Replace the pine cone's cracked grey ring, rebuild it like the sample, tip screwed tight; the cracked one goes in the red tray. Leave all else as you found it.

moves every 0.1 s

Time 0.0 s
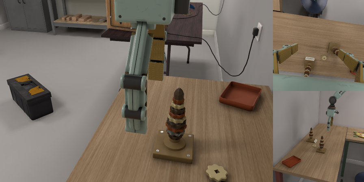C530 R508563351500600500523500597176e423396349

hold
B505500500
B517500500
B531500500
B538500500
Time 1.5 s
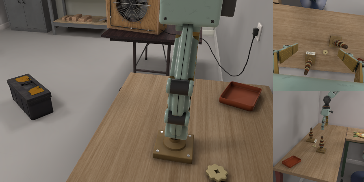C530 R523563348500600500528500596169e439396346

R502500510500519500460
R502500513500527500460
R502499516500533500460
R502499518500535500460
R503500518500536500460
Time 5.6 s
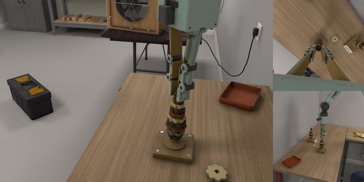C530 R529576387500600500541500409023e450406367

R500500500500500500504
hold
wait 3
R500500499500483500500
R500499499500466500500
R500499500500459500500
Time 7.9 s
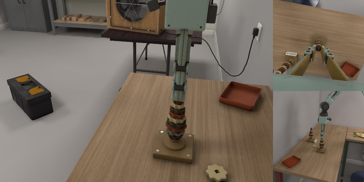C530 R529576387500600500514500599023e450406367

R500499500500459500500
R500499500500459500500
R500499500500460500500
R500499499500460500500
R500499499500459500500
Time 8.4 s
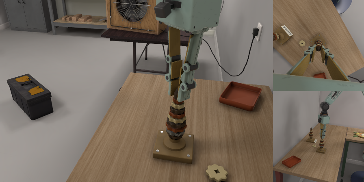C530 R529576387500600500441500581023e450406367

R500499500500459500500
R500499500500460500500
R500499500500460500500
R500499500500459500500
R500499500500459500500
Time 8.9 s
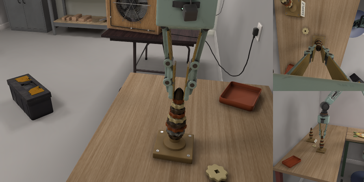C530 R529576387500600500401500516023e450406367

R500499500500460500500
R500499500500460500500
R500499500500459500500
R500499500500459500500
R500499500500459500500
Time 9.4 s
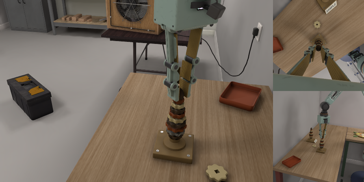C530 R529576387500600500418500443023e450406367

R500499500500459500500
R500499500500459500500
R500499500500460500500
R500499500500460500500
R500499500500464500510
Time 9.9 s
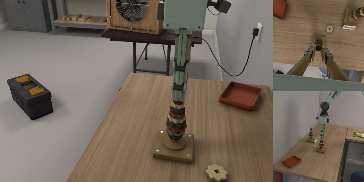C530 R529576387500600500481500402023e450406367

R500499500500476500500
R500499500500494500500
R500499500500517500500
R500500500500534500500
R500500500500540500500
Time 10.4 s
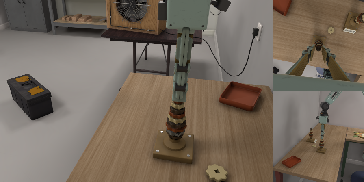C530 R529576387500600500476500403033e450406367

R500500500500541500500
R500500500500541500500
R500500500500541500500
R500500500500541500500
R500500500500541500500
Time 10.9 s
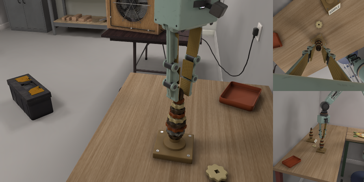C530 R529576387500600500415500447033e450406367

R500500500500541500500
R500500500500540500500
R500500500500540500500
R500500500500540500500
R500500500500540500500
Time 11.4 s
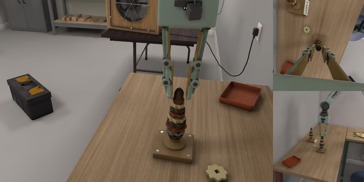C530 R529576387500600500402500522033e450406367

R500500500500540500500
R500500500500541500500
R500500500500541500500
R500500500500540500500
R500500500501540500500
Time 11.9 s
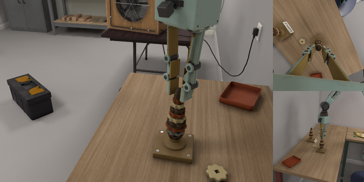C530 R529576387500600500445501584034e450406367

R500500500501541500500
R500500499500541500500
R500500500500540500500
R500500500500540500500
R500500500500541500500
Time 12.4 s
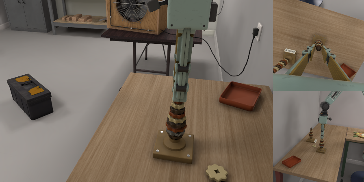C530 R529576386500600500519500598034e450406367

R500501500500540500500
R500500500500540500500
R500500500500541500500
R500500500500541500500
R500500500500540500500
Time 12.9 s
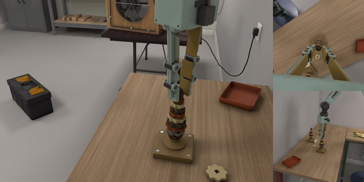C530 R529576386500600500582500557034e450406367

R500500500501540500500
R500500500501541500500
R500500500500541500500
R500500500500540500500
R500500500500540500500
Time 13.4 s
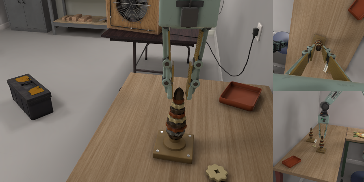C530 R529576387500600500600500491033e450406367

R500500500500541500500
R500500501500541500500
R500500500500540500500
R500500500500540500500
R500500500500534500487
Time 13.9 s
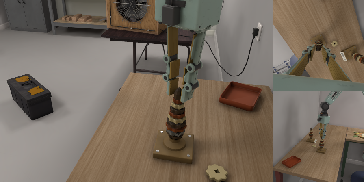C530 R529576387500600500559500419033e450406367

R500500500500521500500
R500500500500509500500
hold
hold
hold
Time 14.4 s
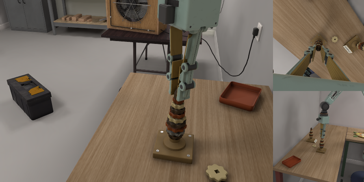C530 R529576387500600500542500409023e450406367

R500500499500500500496
hold
hold
R500500500500483500500
R500500500500465500500
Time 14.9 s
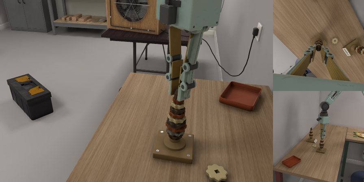C530 R529576387500600500551500414022e450406367

R500500499500459500500
R500500499500460500500
R500500499500459500500
R500500499500459500500
R500500499500460500500
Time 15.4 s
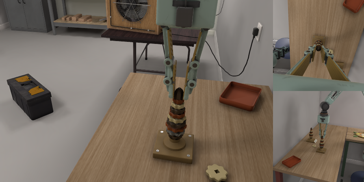C530 R529576387500600500598500481022e450406367

R500500499500460500500
R500500499500459500500
R500500499499459500500
R500500499499459500500
R500500499500459500500
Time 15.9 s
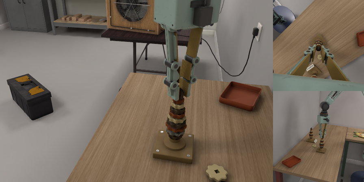C530 R529576387500600500583500556022e450406367

R500500499500460500500
R500500499500460500500
R500500499499459499500
R500500499499459499500
R500500500500459500500
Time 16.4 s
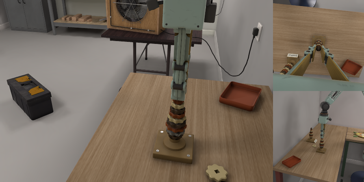C530 R529576387500600500521500598022e450406367

R500500500500460500500
R500500499500460500500
R500500499500460500500
R500500500500459500500
R500500500500459500500
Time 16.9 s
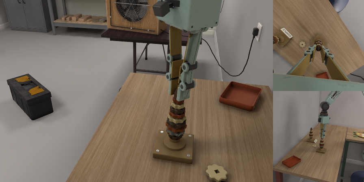C530 R529576387500600500446500584022e450406367

R500500500500459500500
R500500500500460500500
R500500500500460500500
R500500500500460500500
R500500500500459500500
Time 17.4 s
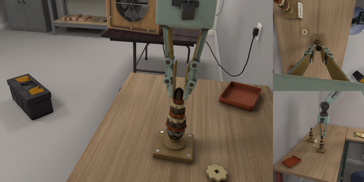C530 R529576387500600500403500524022e450406367

R500500500500459500500
R500500500500460500500
R500500500500460500500
R500500500500459500500
R500499500500459500500
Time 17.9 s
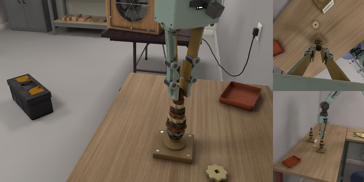C530 R529576387500600500414500449022e450406367

R500499500500460500500
R500499500500460500500
R500499500500459500500
R500499500500459500500
R500499500500460500500
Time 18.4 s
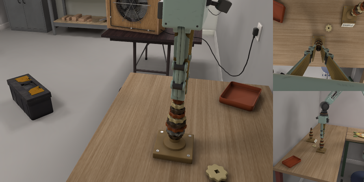C530 R529576387500600500474500403022e450406367

R500499500500464500511
R500499500500476500500
R500499500500494500500
R500500500500517500500
R500500500500534500500
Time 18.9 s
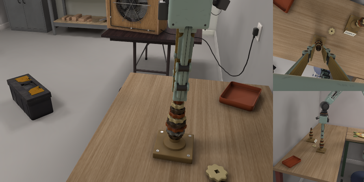C530 R529575387500600500485500401033e450406367

R500501500500541500500
R499500499500542500500
R500500500500541500500
R500500500500540500500
R500500500500540500500
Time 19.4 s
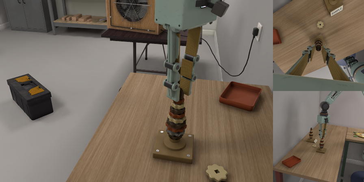C530 R529575387500600500420500441033e450406367

R500500500500541500500
R500500500500541500500
R500500500500540500500
R500500500500540500500
R500500500500541500500
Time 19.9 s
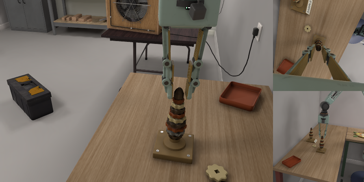C530 R529575386500600500401500514033e450406367

R500500500500541500500
R500500500500540500500
R500500500500541500500
R500501500500541500500
R500500500500540500500
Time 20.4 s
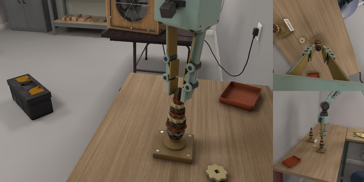C530 R529576386500600500439500579033e450406367

R500500500500540500500
R500500500500540500500
R500500500500540500500
R500500500500541500500
R500500500500541500500
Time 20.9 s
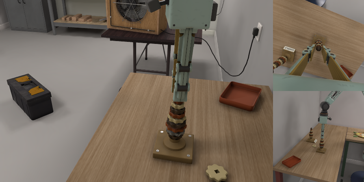C530 R529576386500600500512500599034e450406367

R500500500500540500500
R500500500500540500500
R500500500500541500500
R500501500500541500500
R500500500500540500500
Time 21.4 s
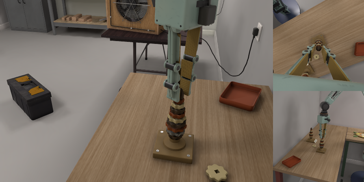C530 R529576386500600500578500563033e450406367

R500500500500540500500
R500500500500540500500
R500500500500541500500
R500500500500541500500
R500500500500541499500
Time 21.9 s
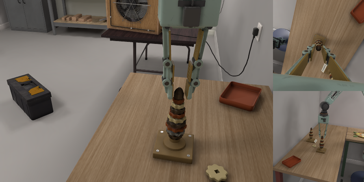C530 R529576386500600500600500491033e450406367

R500501500500540499500
R500500500500540500500
R500500500500541500500
R500500500500540500500
R500500500500540500500
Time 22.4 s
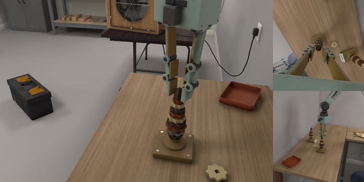C530 R529576387500600500565500424033e450406367

R500500500500534500487
R500500500500521500500
R500500500500509500500
hold
hold
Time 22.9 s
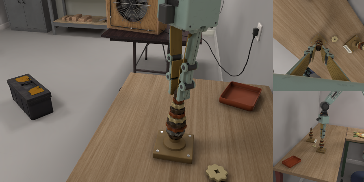C530 R529576387500600500542500409024e450406367

hold
R500500500500500500495
hold
hold
R500500500500483500500
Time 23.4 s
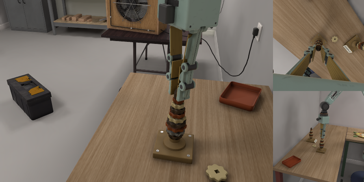C530 R529576387500600500542500409024e450406367

R500500500500466500500
R500500500500460500500
R500500500500461500500
R500500500500460500500
R500500500500460500500
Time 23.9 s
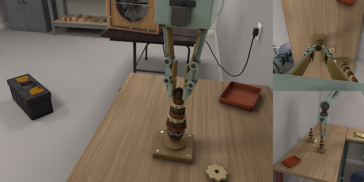C530 R529576387500600500594500465024e450406367

R500500500500461500500
R500500500500461500500
R500500500500460500500
R500500500500460500500
R500500500500461500500
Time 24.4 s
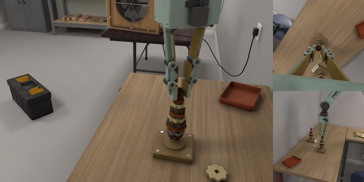C530 R529576387500600500592500539024e450406367

R500499500500460500500
R500499500500460500500
R500499500500461500500
R500499500500461500500
R500499500500461500500
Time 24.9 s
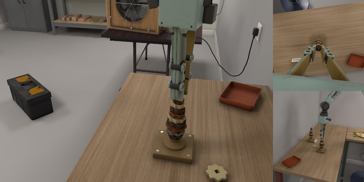C530 R529576387500600500541500591024e450406367

R500499500500460500500
R500499500500460500500
R500499500500461500500
R500499500500461500500
R500499500500460500500
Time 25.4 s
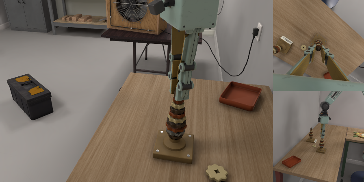C530 R529576387500600500467500594024e450406367

R500499500499460500500
R500499500499460500500
R500499499500461500500
R500499499500461500500
R500499499499460500500
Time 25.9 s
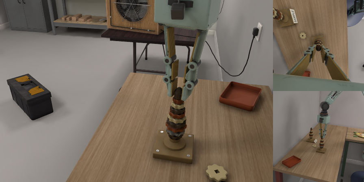C530 R529576387500600500411500546024e450406367

R500499500499460500500
R500499500500460500500
R500499499500460500500
R500499499500460500500
R500498499500460500500
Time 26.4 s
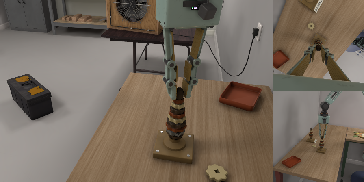C530 R529575387500600500404500473024e450406367

R500498499500460499500
R500500500500461499500
R500500500499461500500
R500500500499460500500
R500500500500460500500
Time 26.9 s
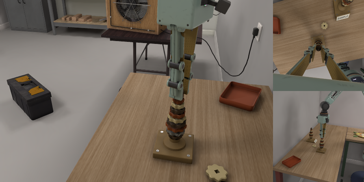C530 R529575387500600500449500414024e450405367

R500500500500461500500
R500500500500460500500
R500500500500463500500
R500500500500477500500
hold
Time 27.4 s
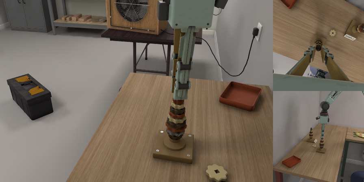C530 R529575387500600500504500400024e450405367

hold
hold
R500494500
R500489500
R501485503500503500500
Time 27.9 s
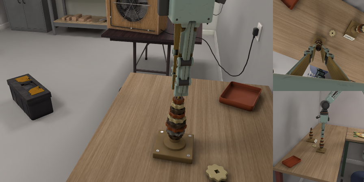C530 R529573387500600500504500400024e448404367

R502487508500508501500
R503492517500516501500
R506498526500522500500
R508501533500528500500
R509503535500532500500
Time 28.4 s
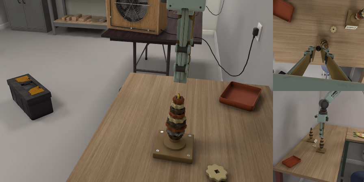C530 R532569399500600499465499406024e448405372

R507510531501533499500
R506520525501534499500
R504529518501534499500
R503537513501534499500
R502543508501534499500
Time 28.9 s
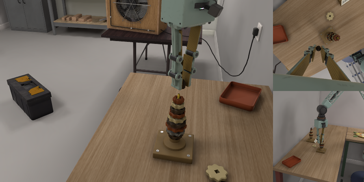C530 R535583410499600499416499446024e456414381

R501547504501533499500
R500549501501533499500
R500549500501533498500
R500547500501532498500
R500543500500529499500
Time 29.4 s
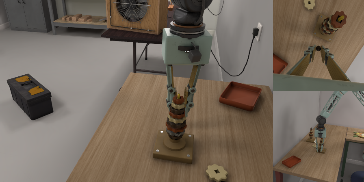C530 R535609411499600500400499505024e469428386

R499533500500522499500
R499523500500514499500
R500513500500507499500
R500508500
hold
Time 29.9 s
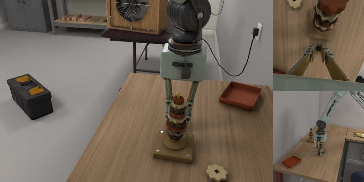C530 R535619411500600500403500524024e475435389

hold
R500502499500499500518
hold
hold
hold
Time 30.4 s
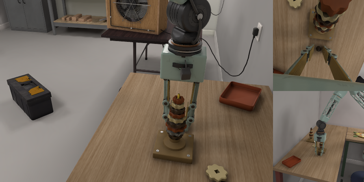C530 R535619411500600500403500523042e475436388

hold
hold
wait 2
R500494500500500500538
R500486500
R499476500
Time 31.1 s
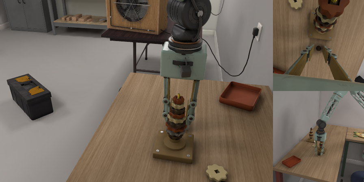C530 R535616411500600500403500523045e474434388

R499471498
R497470490
R496473480
R493479467
R491485458
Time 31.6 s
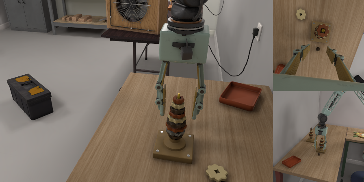C530 R533602402501600500403501523080e466422380

R490493459
R492497467500501501485
R495500478
R497501487
R499500494
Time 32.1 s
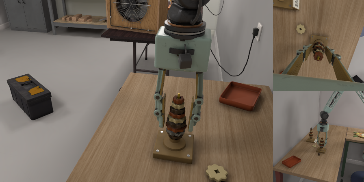C530 R529600387501600501403500524065e464418370

R500500498
hold
R500500501499499500489
R500500500
hold
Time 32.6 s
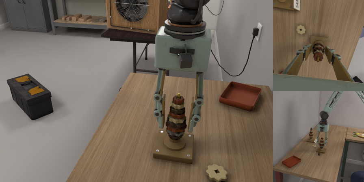C530 R529600387500600500403500523063e464418370

hold
hold
hold
R500494500500501500497
R500487500
R500476500500500500500
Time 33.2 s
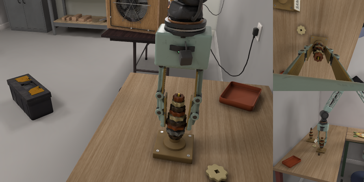C530 R529597386500600500403500524055e463417370

R500468500
R500462500
R500461500
R500462500
R500463499
